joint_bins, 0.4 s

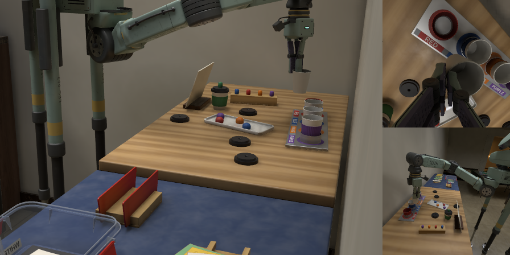R joints 26 112 -86 81 105 -99 17, 777 148 161, 6 -9 -99, 64 -76 11, 1. Torso joints 598. Base. Camera 917 -1405 445, -28 91 -30, 95 30 3

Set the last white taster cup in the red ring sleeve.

91 117 116 86 115 130 105 0 129 128 128 128
